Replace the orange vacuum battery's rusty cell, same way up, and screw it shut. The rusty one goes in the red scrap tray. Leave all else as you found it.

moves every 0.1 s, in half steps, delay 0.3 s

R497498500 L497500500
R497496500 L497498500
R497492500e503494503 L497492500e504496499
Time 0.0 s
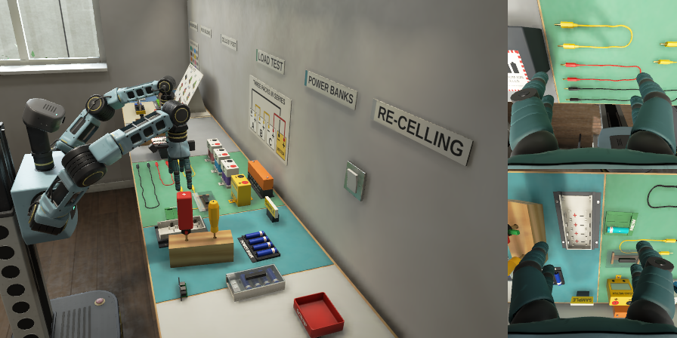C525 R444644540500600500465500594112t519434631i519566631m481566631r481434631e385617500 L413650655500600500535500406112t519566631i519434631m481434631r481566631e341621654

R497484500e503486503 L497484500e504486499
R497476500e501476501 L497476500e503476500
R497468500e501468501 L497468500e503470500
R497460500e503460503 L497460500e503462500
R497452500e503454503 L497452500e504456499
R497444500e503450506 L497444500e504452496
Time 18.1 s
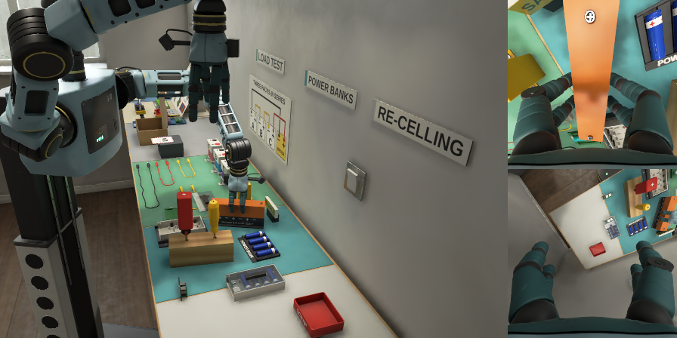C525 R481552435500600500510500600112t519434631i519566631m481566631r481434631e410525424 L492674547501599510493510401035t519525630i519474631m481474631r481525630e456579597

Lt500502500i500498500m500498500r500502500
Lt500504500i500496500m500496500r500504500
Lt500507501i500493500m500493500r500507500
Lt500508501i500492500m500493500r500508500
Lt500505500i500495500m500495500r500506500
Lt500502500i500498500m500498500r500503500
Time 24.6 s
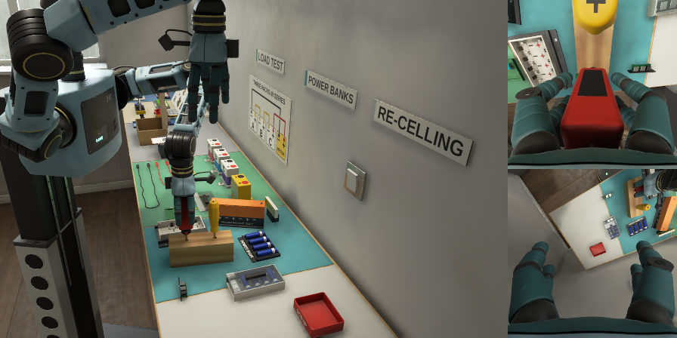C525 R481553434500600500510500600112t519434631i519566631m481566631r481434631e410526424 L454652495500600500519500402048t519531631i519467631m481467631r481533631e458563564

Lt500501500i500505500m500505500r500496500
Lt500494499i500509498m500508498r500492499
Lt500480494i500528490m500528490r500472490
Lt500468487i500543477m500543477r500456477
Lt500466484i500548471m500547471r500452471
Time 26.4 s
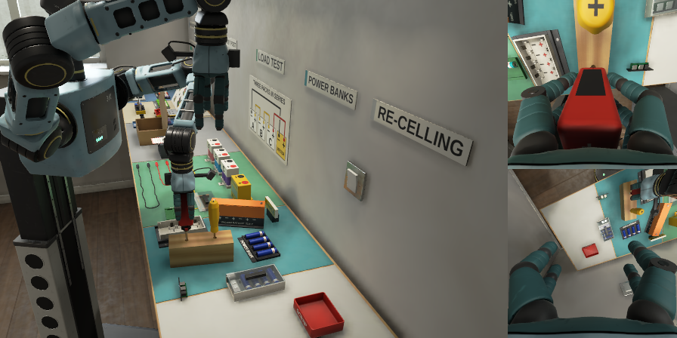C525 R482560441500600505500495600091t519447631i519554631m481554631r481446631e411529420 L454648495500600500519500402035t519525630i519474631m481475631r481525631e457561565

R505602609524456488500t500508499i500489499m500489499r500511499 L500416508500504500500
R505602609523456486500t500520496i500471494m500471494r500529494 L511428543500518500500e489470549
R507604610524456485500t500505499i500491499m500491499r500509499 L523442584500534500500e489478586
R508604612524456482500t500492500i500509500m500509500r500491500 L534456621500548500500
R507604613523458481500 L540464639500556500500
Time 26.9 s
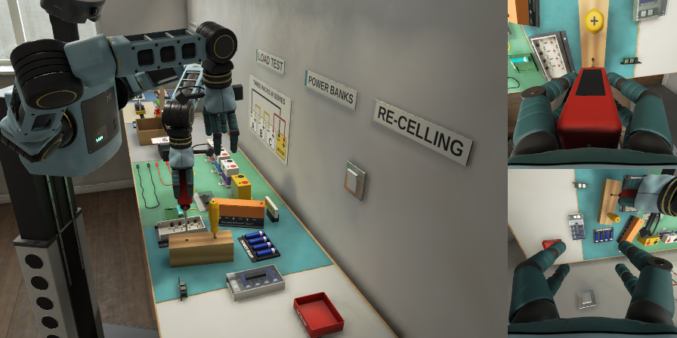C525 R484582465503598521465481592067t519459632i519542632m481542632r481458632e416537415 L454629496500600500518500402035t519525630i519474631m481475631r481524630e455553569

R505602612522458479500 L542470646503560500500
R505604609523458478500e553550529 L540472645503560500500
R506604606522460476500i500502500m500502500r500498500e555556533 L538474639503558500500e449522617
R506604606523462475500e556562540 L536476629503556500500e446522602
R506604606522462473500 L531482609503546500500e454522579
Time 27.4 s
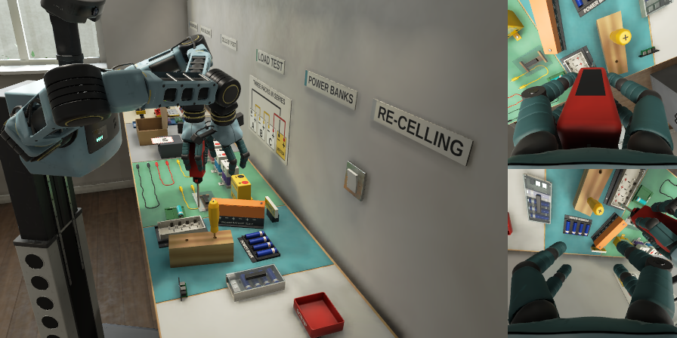C525 R486605490505592538435474571067t519458631i519541631m481541631r481459631e427546417 L462619520500600500483500401035t519525630i519474631m481475631r481524630e451552595

R506604606522462471500 L524490585503536500500e462518556
R507604605522462471500 L513496551503522500500e478514532
R507604605520464469500 Le491506511
R506602601520466469500
R504594593520470469500
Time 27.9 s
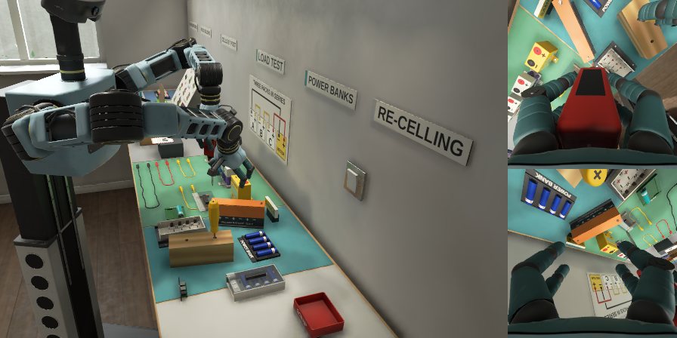C525 R488628514507584554413479544070t519457631i519543631m481543631r481457631e439559427 L470615547500600500447500415035t519525630i519474631m481475631r481524630e440557617

R503578578516476473500
R501560561512482478500
R498536535507490485500
R498516516
hold
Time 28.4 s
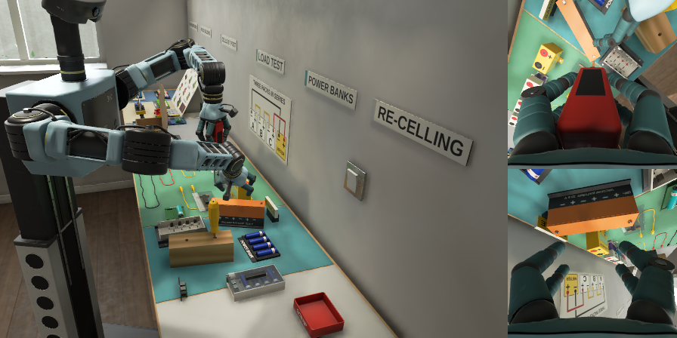C525 R491649536508573568402494517070t519457631i519543631m481543631r481457631e446581440 L471615550500600501443501418035t519525630i519474631m481475631r481524630e439557618

hold
R497500497
hold
hold
R496498499
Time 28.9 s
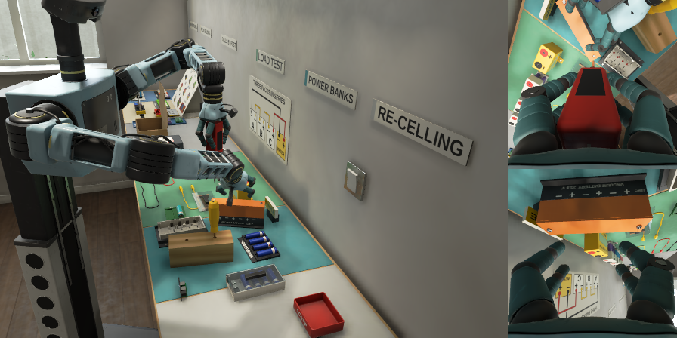C525 R491654541509571570401500513070t519457631i519543631m481543631r481457631e447586443 L471615550500600501443501418035t519525630i519474631m481475631r481524630e439557618

R494496497 L496496496
hold
hold
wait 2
R498500518 L496524499t500469486i500548469
R501504535 L494548497501500499500
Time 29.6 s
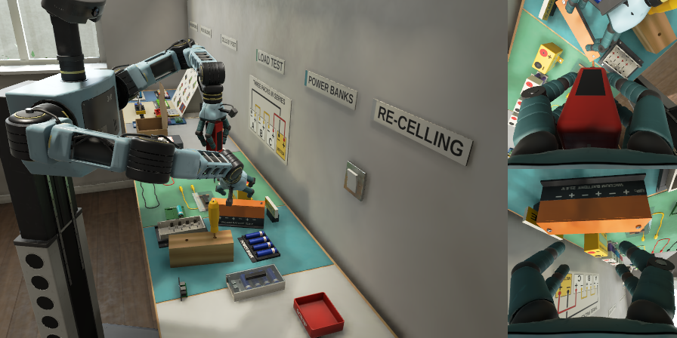C525 R491654541509571570401500513070t519457631i519543631m481543631r481457631e447586443 L471615549500600501443501418035t519525630i519474631m481475631r481524630e439557618

R504520541 L494560497503500500500
R502534531 L496554499
R500542517500500500500 L496538499
R497540506 L494524497
R496530499 L494510497
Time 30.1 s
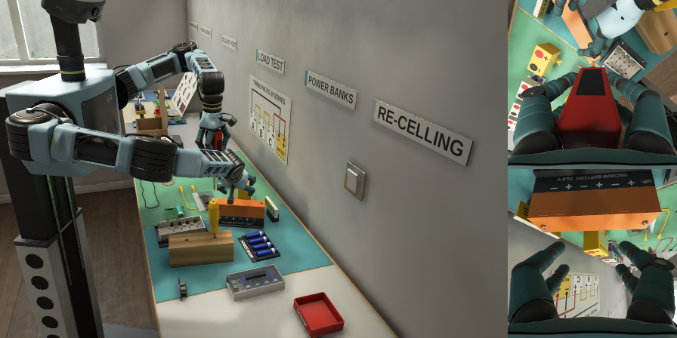C525 R491656547509571570401500513070t519457631i519543631m481543631r481457631e447587447 L471623549500600502443502418035t519525630i519474631m481475631r481524630e440560618

R494522497
R497510497
hold
hold
hold
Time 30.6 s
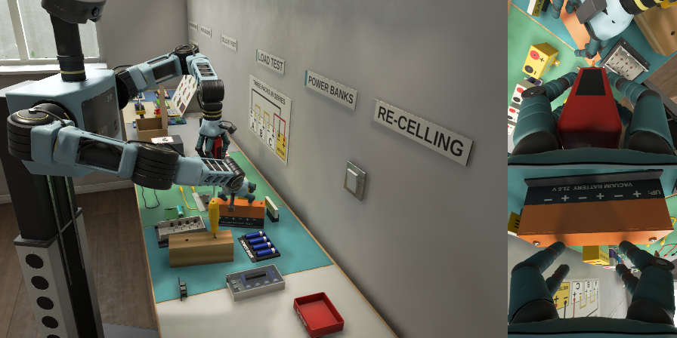C525 R491663548509571570401500513070t519457631i519543631m481543631r481457631e446593451 L470628549500600502443502418035t519525630i519474631m481475631r481524630e441562618

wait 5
R496500499
R496506499
R497510497 L497498497
R497512497
R497514497
R497516497
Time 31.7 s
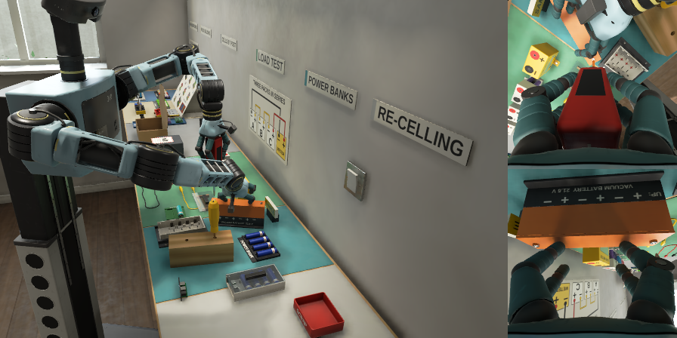C525 R492664548509571570401500513070t519457631i519543631m481543631r481457631e446594452 L470628549500600502443502418035t519525630i519474631m481475631r481524630e441562618

Rt501501501
hold
Lt499469487i501548469m501546471r501455472
Ri500501501 Li501548469m501546471r501455472
Li501548469m501546471r501455472
Li501548469m501546470r501455472
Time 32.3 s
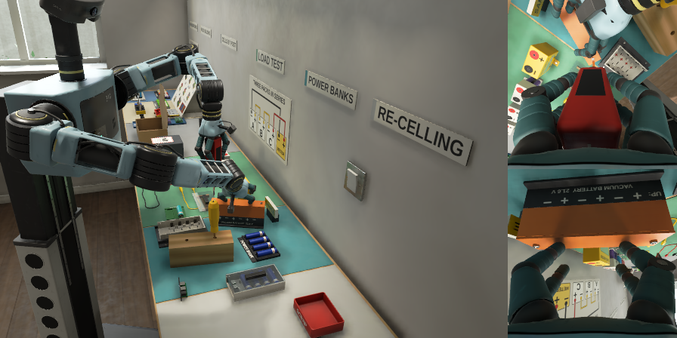C525 R492664548509570570401500513070t518457631i519543631m481543631r481457631e446595452 L470628549500600502443502418035t519525630i519474631m481475631r481524630e441562618

R496518499 L500502500i501548469m501546470r501455472
L503512500i501548469m501546470r501455472
L504518501i501548469m501546471r501455472
L504516501i501548469m501546471r501455472
L501512501i501548469m501546471r501455472
Rt502500500 L500510500i501548469m501546471r501455472
L500510500i501548469m501546471r501455472
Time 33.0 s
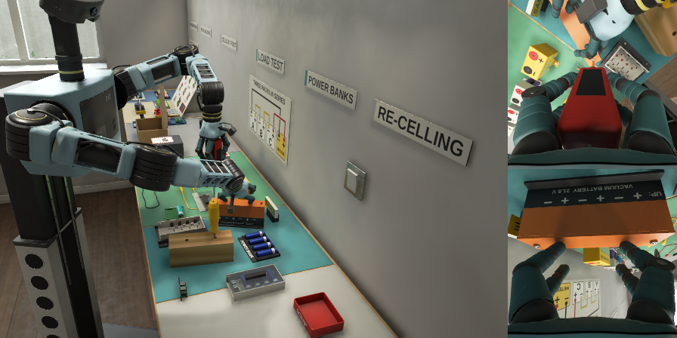C525 R492664548509570570401500514070t518457631i519543631m481543631r481457631e446595452 L471630549501600502443502418035t519525630i519474631m481476631r481524630e442563617

L500510500i501548469m501546471r501455472
L500512500i501548469m501546471r501455472
Li501548469m501546471r501455472
L500510500i501548469m501546471r502455472
L500508500i501548469m502546471r502455472
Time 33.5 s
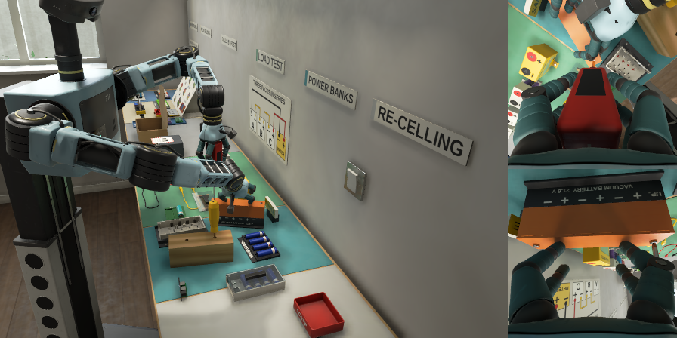C525 R491664548509570570401500513070t518457631i519543631m481543631r481457631e446595452 L471632549501600502443502418035t519525630i519474631m481476631r481524630e442564617

Li501548469m502546471r502455472
Li502548469m502546471r502455472
Li502548469m502546471r502455472
Li502548469m502546471r502455472
L500508500i502548469m502546471r502455472
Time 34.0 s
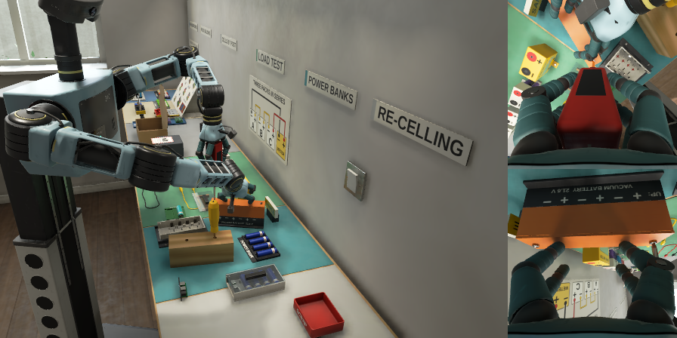C525 R491664548509570571401500513070t518456631i519542631m481543631r481457631e446595452 L471632549501600502443502418035t519525630i519474631m481476631r481524630e442564617

Rt502502501 Li502548469m502546471r502455472
Ri500502501 Li502548469m502546471r502455472
Li502548469m502546471r502455472
Li502548469m502546471r502455472
Rt502501500i500502500 L501508501i502548469m502546471r502455472
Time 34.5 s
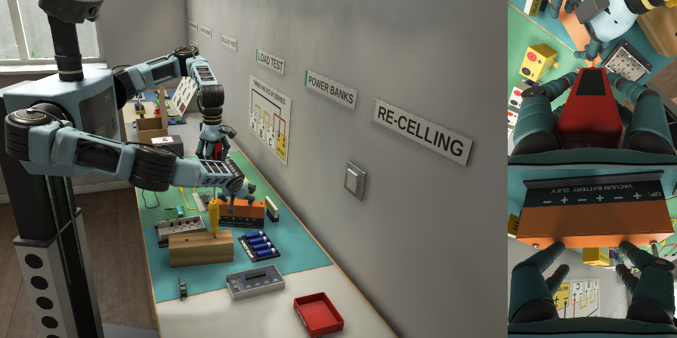C525 R491664548509570570401500513070t518456631i519542631m481543631r481457631e446595452 L471632549501600502443502418035t519525630i519474631m481476631r481524630e442564617

Li502548469m502546471r502455472
Li502548469m502546471r502455472
Li502548469m502546471r502455472
Rt502501500 Lt499469487i502548469m502546471r502455472
L500508500i502548469m502546471r502455472
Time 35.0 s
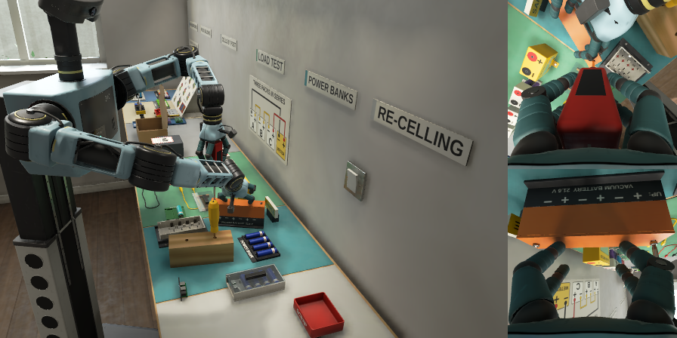C525 R491664548509570570401500513070t519457631i519543631m481543631r481457631e446595452 L471632549501600502443502418035t519525630i519474631m481476631r481524630e442564617

Li502548469m502546471r502455472
Li502548469m502546471r502455472
Li502548469m502546471r502455472
Li502548469m502546471r502455472
Li502548469m502546471r502455472
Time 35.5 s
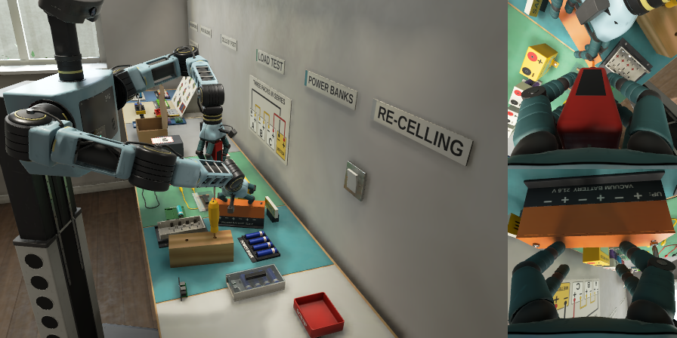C525 R491664548509570570401500513070t519457631i519543631m481543631r481457631e446595452 L471632549501600502443502418035t519525630i519474631m481476631r481524630e442563617

Ri500502501 L500508500i502548469m502546471r502455472
Li502548469m502546470r502455472
Li502548469m502546470r502455472
Li502548469m502546471r502455472
Rt501501500 Li502548469m502546471r502455472
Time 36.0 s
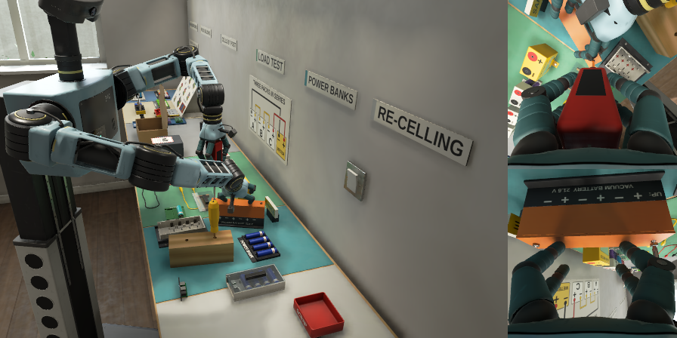C525 R491664548509570570401500513070t519457631i519543631m481543631r481457631e446595452 L471631549501600502443502418035t519525630i519474631m481476631r481524630e442563617

Li502548469m502546471r502455472
Li502548469m502546471r502455472
L500508500i502548469m502546471r502455472
Li502548469m502546471r502455472
Li502548469m502546471r502455472
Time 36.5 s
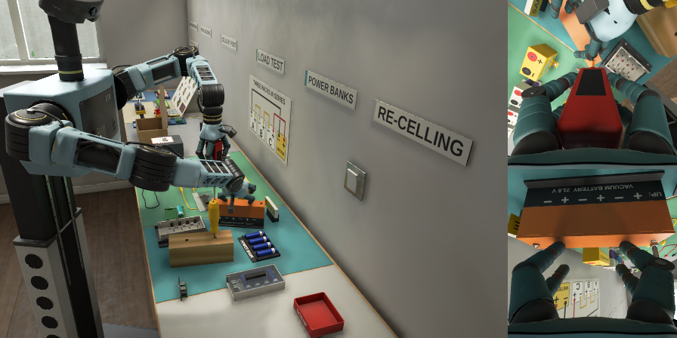C525 R492664548509570570401500513070t519457631i519543631m481543631r481457631e446595452 L471632549501600502443502418035t519525630i519474631m481476631r481524630e442563617

Li502548469m502546471r502455472
Li502548469m502546471r502455472
Li502548469m502546471r502455472
Li502548469m502546471r502455472
L500506500i502548469m502546471r502455472
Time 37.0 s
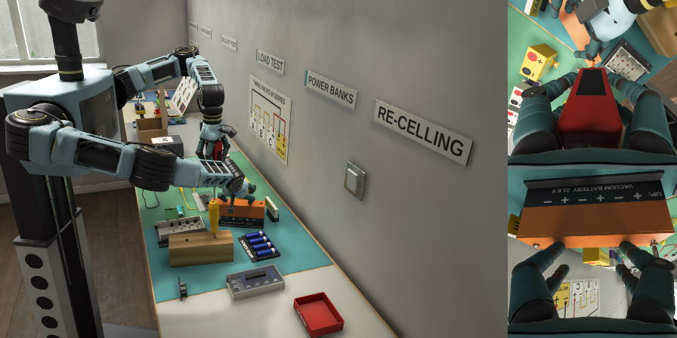C525 R492664548509570570401500513070t519457631i519543631m481543631r481457631e446595452 L471632549501600502443502418035t519525630i519474631m481476631r481524630e442563617

L500502500i502548469m502546471r502455472
L500494500i502548469m502546471r502455472
L500484500i502548469m502546471r502455472
L500458500i502548469m502546471r502455472
L500426500i502548469m502546471r502455472
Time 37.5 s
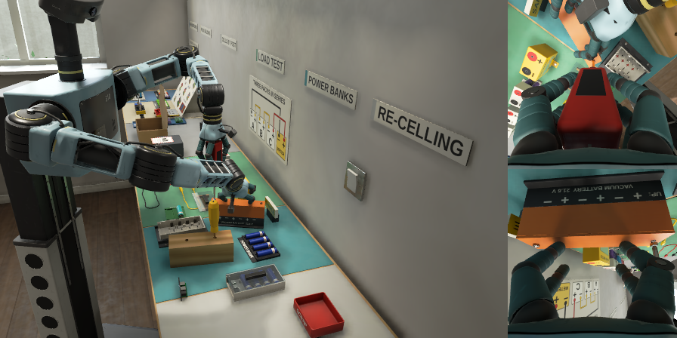C525 R492664548509570570401500513070t519457631i519543631m481543631r481457631e446595452 L471632549501600502443502418035t519525630i519474631m481476631r481524630e442563617

L517410497i502548469m502546471r502455472
L547416496i502548469m502546471r502455472
L579440493i502548469m502546471r502455472e522476465
L605468490i502548469m502546471r502455472e533484451
L618488489i502548469m502546471r502455472e540494441
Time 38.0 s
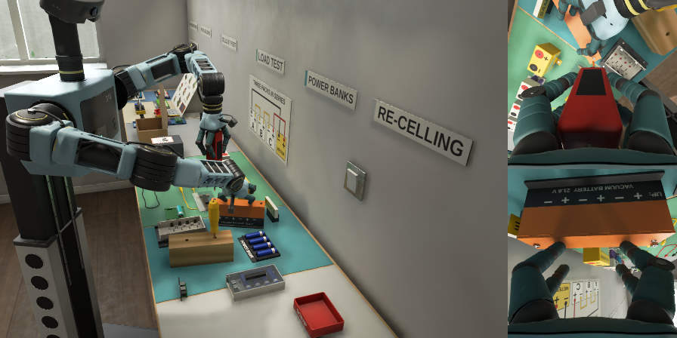C525 R492664548509570570401500513070t518457631i519543631m481543631r481457631e446595452 L471621549501600502443502418035t519525630i519474631m481476631r481524630e441560618

L622498490i502548469m502546471r502455472e543504436
L622506490i502548469m502546471r502455472e543510430
Rt502500501i500501500 L618518492i502548469m502546471r502455472e542516426
L593540493i502548469m502546471r502455472
L558564497i502548469m502546471r502455472
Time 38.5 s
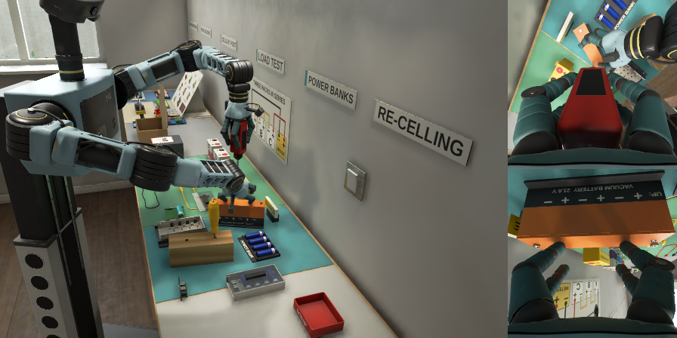C525 R492664548509570570401500513070t518457631i519543631m481543631r481457631e446595452 L493613548499600502443501418035t519525630i519474631m481476631r481524630e448558607

L524574499i502548469m502546470r502455472
L507564502i502548468m502546470r502455471
L500544500i502548468m502546470r502455471
L500522500i502548468m502546470r502455471
Li502548469m502546471r502455472
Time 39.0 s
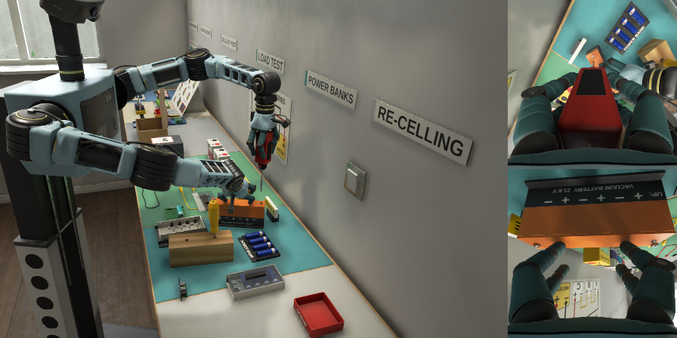C525 R492664548510570570401500513070t519458631i519544631m481543631r481457631e446594452 L511623546499600502443502418035t519525630i519474631m481476631r481524630e455563596

Li502548469m502546471r502455472
Rt502499500 Li502548468m502546470r502455471
Li502548468m502546470r502455471
Ri500500501 Li502548468m502546470r502455471
Li502548468m502546470r502455471
L503500500i502548468m502546470r502455471
Li502548468m502546470r502455471
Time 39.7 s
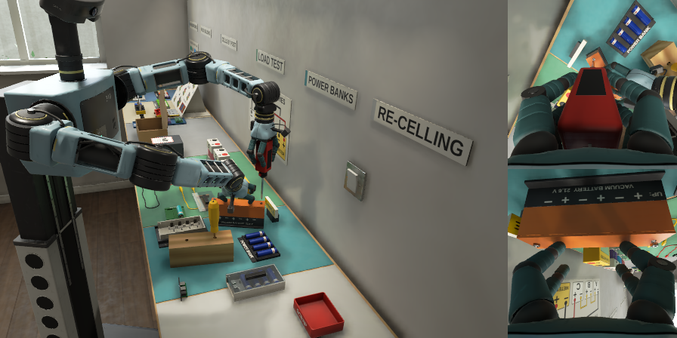C525 R492664548510570570401500513070t519457631i519543631m481543631r481457631e446594452 L512629546500600502443502418035t519525630i519474631m481476631r481524630e455565596

Li502548468m502546470r502455471
Ri500501501 Li502548468m502546470r502455471
Li502548468m502546470r502455471
Li502548468m502546470r502455471
L500500500i502548468m502546470r502455471
L499508499i502548468m502546470r503455471
L497516500i502548468m502546470r503455471
Rt501500500 L497518500i502548468m502546470r503455471
L497516500i502548468m503546470r503455471
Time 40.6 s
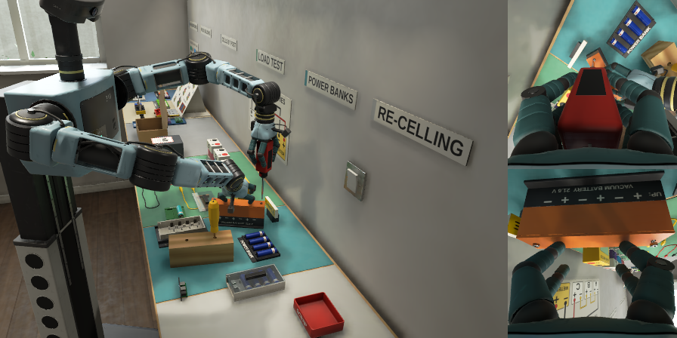C525 R492664548509570570401500513070t519457631i519543631m481543631r481457631e446595452 L512629546500600502443502418035t519525630i519474631m481476631r481524630e455566596

L499514499i502548468m503546470r503455471
L500512500i502548468m503546470r503455471
L500512500i502548468m503546470r503455471
Li502548468m503546470r503455471
Li503547469m503546470r503455471
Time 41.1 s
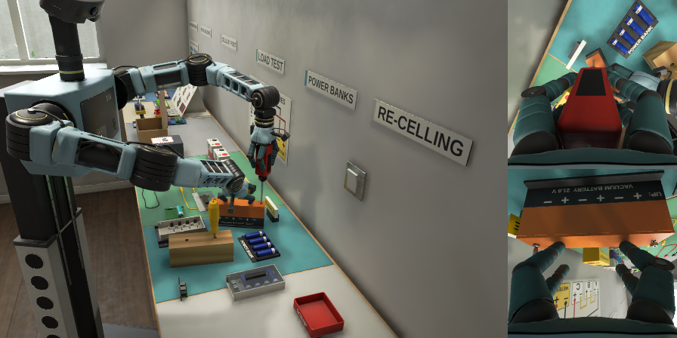C525 R492664548509570570401500513070t518457631i519543631m481543631r481457631e446595452 L512632546500600502443502418035t519525630i519474631m481476631r481524630e455567596

Li503547469m503546470r503455471
Ri500502500 Li503547469m503546470r503455471
L501510501i503547469m503546470r503455471
Li503547470m503546471r503455472
Rt502501500 Li503547469m503546470r503455471
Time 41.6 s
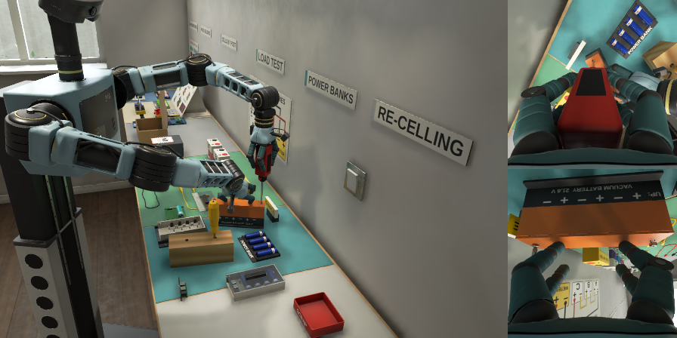C525 R491664548509570571401500513070t518456631i519542631m481543631r481457631e446595452 L511632546501600502443502418035t519525630i519474631m481476630r481524630e455567596

Li503547469m503546470r503455471
Ri500502501 Li503547469m503546470r503455471
Li503547469m503546470r503455471
Ri500503501 L501510501i503547469m503546470r503455471
Li503547470m503546471r503455472
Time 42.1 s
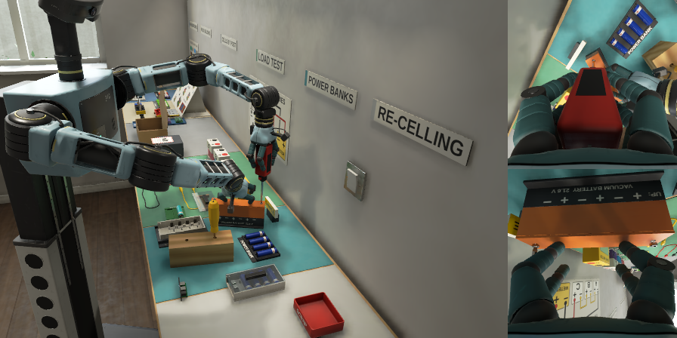C525 R491664548509570570401500513070t519456631i519543631m481543631r481457631e446595452 L511632546501600502443502418035t519525630i519474631m481476630r481524630e455567596

Li503547469m503546470r503455471
Rt501501501 Li503547469m503546470r503455471
Li503547469m503546470r503455471
Rt501502501 L500510500i503547469m503546470r503455471
Ri500503500 Li503547469m503546470r503455471
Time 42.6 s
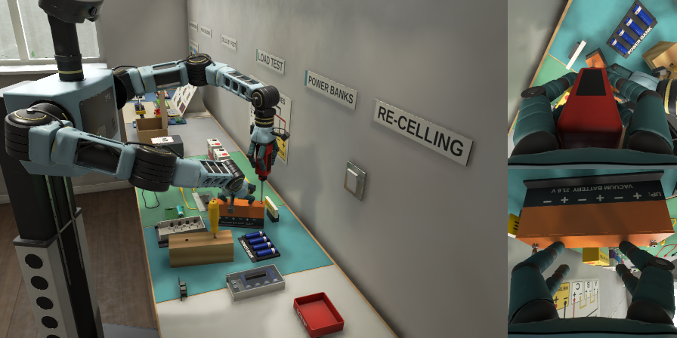C525 R491664548509570571401500513070t519457631i519543631m481543631r481457631e446595452 L512632546501600502443502418035t519525630i519474631m481476630r481524630e455567596

Li503547469m503546470r503455471
Li503547469m503546470r503455471
Li503547469m503546470r503455471
Rt502501500 L501510501t499470487i503547469m503546470r503455471
Li503547469m503546470r503455471
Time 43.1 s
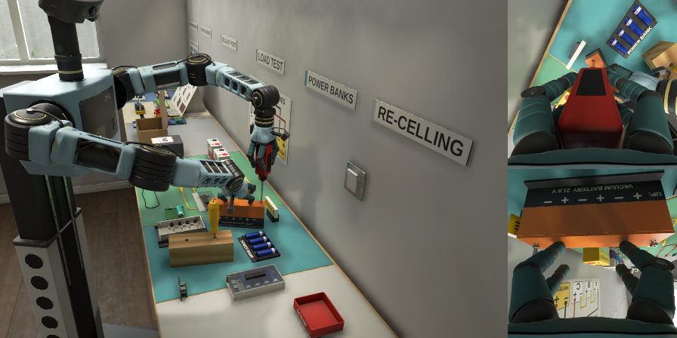C525 R491664548510570570401500513070t518457631i519543631m481543631r481457631e446595452 L511632546501600502443502418035t519525630i519474631m481476630r481524630e455567596

Li503547469m503546471r503455472
Li503547469m503546471r503455472
Rt501501500 Li503547469m503546471r503455472
Li503547469m503546471r503455472
Li503547469m503546470r503455471
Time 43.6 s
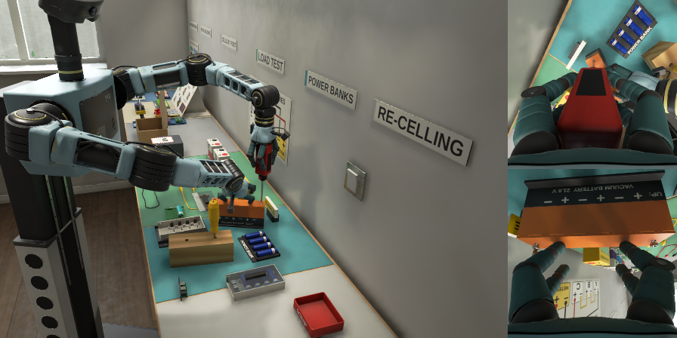C525 R492664548510570570401500513070t519457631i519543631m481543631r481457631e446595452 L512631546501600502443502418035t519525630i519474631m481476630r481524630e455567596

Li503547469m503546470r503455471
Li503547469m503546471r503455472
Li503547469m503546471r503455472
Li503547469m503546471r503455472
Li503547469m503546471r503455472
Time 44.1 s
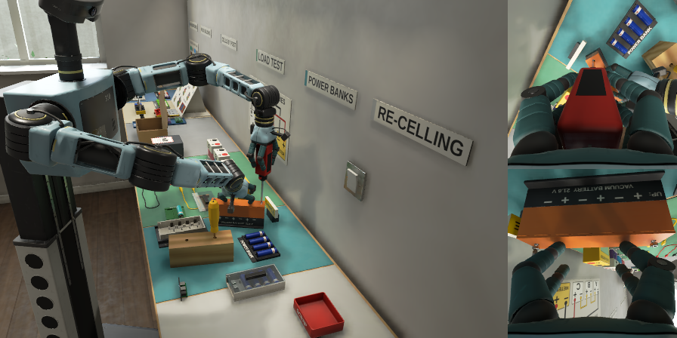C525 R492664548509570570401500513070t518457631i519543631m481543631r481457631e446595452 L512632546501600502443502418035t519525630i519474631m481476630r481524630e455567596

Li503547469m503546470r503455471
Li503547469m503546471r503455472
Li503547469m503546471r503455472
Li503547469m503546471r503455472
Rt502501500 Li503547469m503546471r503455472
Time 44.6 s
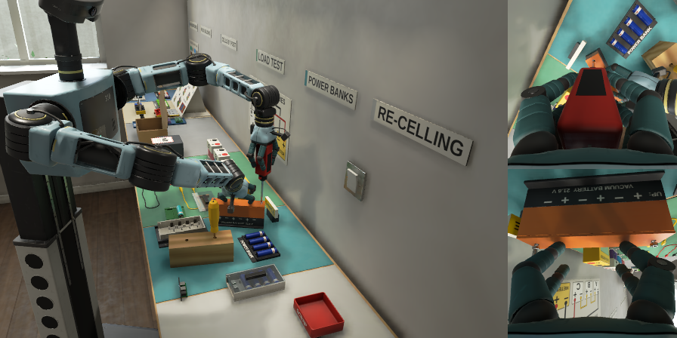C525 R492664548509570570401500513070t518457631i519543631m481543631r481457631e446595452 L512632546501600502443502418035t519525630i519474631m481476630r481524630e455567596

Li503547469m503546471r503455472
L501508501i503547469m503546471r503455472
Ri500502501 L501504501i503547469m503546471r503455472
L500498500i503547469m503546471r503455472
L500488500i503547469m503546471r503455472
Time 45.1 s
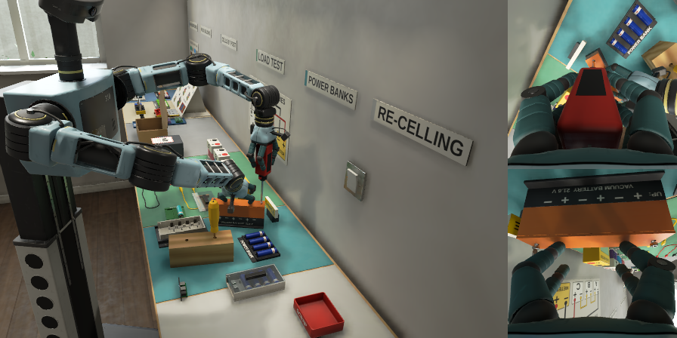C525 R492664548509570570401500513070t519457631i519543631m481543631r481457631e446595452 L512632546501600502443502418035t519525630i519474631m481476630r481524630e455567596

Ri500502501 L499470501i503547469m503546471r503455472
L499440501i503547468m503546470r503455471
Rt501500500 L497428500i503547468m503546470r503455471
L499446499i503547469m503546471r503455472
Rt501499501i500501501 Li503547469m503546471r503455472
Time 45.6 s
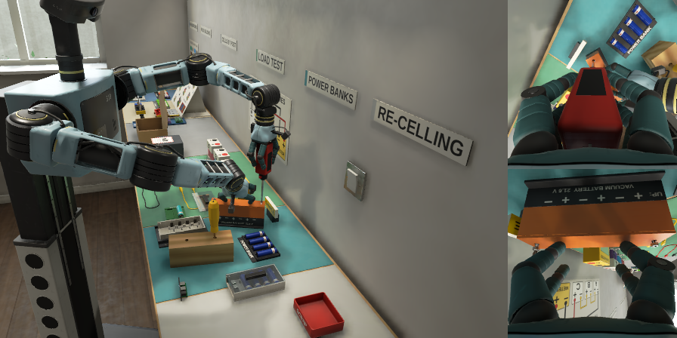C525 R492664548509570570401500513070t519458631i519544631m481543631r481457631e446595452 L512630546500600502443502418035t519525630i519474631m481476630r481524630e455566596

L501494499t499470488i503547469m503546471r503455472
Li503547468m503546470r503455471
L500498500i503547468m503546470r503455471
R496510493 Li503547468m503546470r503455471
R493482476 Li503547468m503546470r503455471
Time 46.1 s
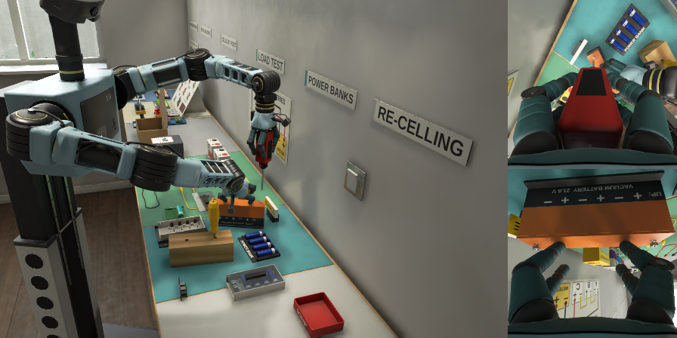C525 R492664548509570570401500513070t518457631i519543631m481543631r481457631e446595452 L512620546501600502443502418035t519525630i519474631m481476630r481524630e454563596

R492454457t502500500i500502500 Li503547468m503546470r503455471
R492430446t501501500i500498500m500497500r500503500 Li503547468m503546470r503455471
R488418445t499507499i500488499m500487499r500513499 L493488496i503547468m503546470r503455471
R488404453t499514498i500478497m500478497r500522497 L492464497i503547468m503546470r503455471
R491384465t499499500i500501499m500503500r500497500 L494442500i503547468m503546470r503455471
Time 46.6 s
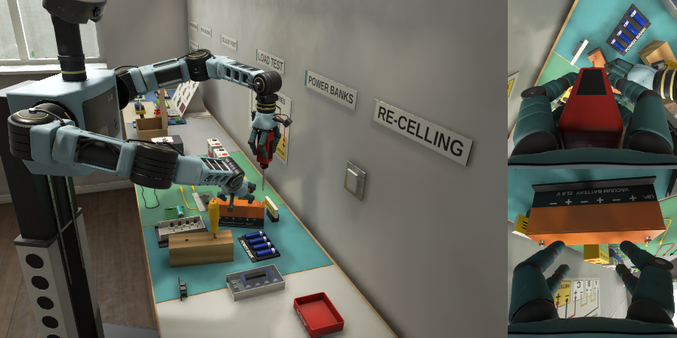C525 R491660544509571570401500513071t520457632i519544632m481543631r481457631e447591448 L513621547500600502443502418035t519525630i519474631m481476630r481524630e454563596

R495362480 L497426500i503547468m503546470r503455471
R495348489 L499422499i503547468m503546470r503455471
R489344483 L499420499i503547468m503546470r503455471
R476358464i500503500 L490424493500496500500i503547468m503546470r503455471
R454400424 L469442477501490499500i503547468m503546470r503455471
